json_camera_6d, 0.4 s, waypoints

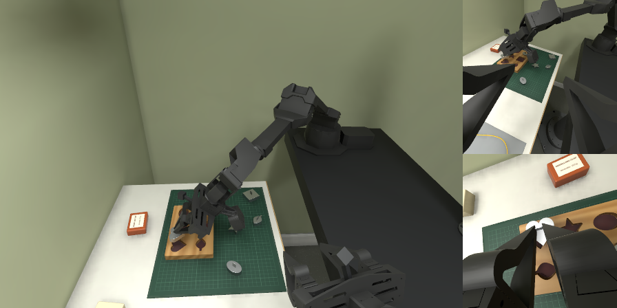R -132 189 664, -64 66 39, -3 -53 85, 9. L 116 156 406, -33 -17 93, 94 -8 32, 66. Camera 574, 0 -85 -53
{"right": {"position": [-0.132, 0.189, 0.664], "rotation": [-0.764, -0.534, -0.362, -0.030, -0.531, 0.847], "gripper": 0.009}, "left": {"position": [0.116, 0.156, 0.406], "rotation": [-0.016, -0.983, -0.185, 0.943, -0.077, 0.323], "gripper": 0.066}}

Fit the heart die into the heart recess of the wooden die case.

{"right": {"position": [-0.130, 0.205, 0.665], "rotation": [-0.765, -0.530, -0.367, -0.043, -0.525, 0.850], "gripper": 0.004}, "left": {"position": [0.116, 0.157, 0.406], "rotation": [-0.017, -0.983, -0.184, 0.943, -0.077, 0.324], "gripper": 0.066}}
